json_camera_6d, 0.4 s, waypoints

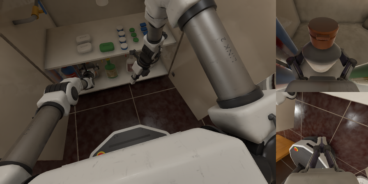R -29 -60 733, -41 56 72, 73 -27 63, 0. L -351 -191 977, -21 -65 74, 98 -20 10, 95. Camera 981, 0 -45 -89
{"right": {"position": [-0.029, -0.060, 0.733], "rotation": [-0.550, -0.779, 0.301, 0.730, -0.272, 0.628], "gripper": 0.000}, "left": {"position": [-0.351, -0.191, 0.977], "rotation": [-0.080, -0.738, -0.670, 0.975, -0.198, 0.101], "gripper": 0.095}}

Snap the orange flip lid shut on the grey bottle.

{"right": {"position": [-0.029, -0.060, 0.732], "rotation": [-0.552, -0.779, 0.298, 0.726, -0.274, 0.631], "gripper": 0.000}, "left": {"position": [-0.350, -0.188, 0.974], "rotation": [-0.077, -0.740, -0.668, 0.976, -0.193, 0.102], "gripper": 0.096}}
